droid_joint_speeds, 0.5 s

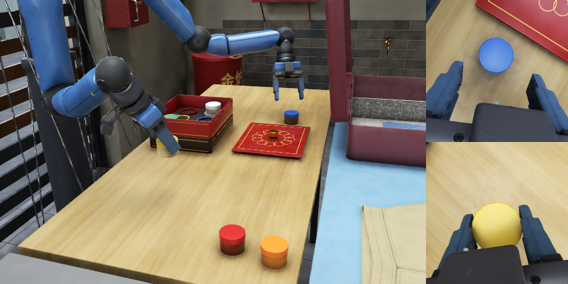R joints 27 -6 124 32 -108 -66, 415 -260 133, 32 40 -86, 78 -62 0, 52. L joints 25 32 63 32 -96 -91, 616 340 88, 19 -49 -85, -93 -37 0, 78. Torso joints 711. Base. Camera 835 -1091 526, -31 86 -39, 94 33 -4

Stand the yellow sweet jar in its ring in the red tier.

[-0.92, -0.32, 0.35, -0.14, 0.23, 0.47, 0.53, 0.00, 0.00, 0.00, 0.00, 0.00, 0.00, 0.17, 0.000, 0.000, 0.000, 0.000]
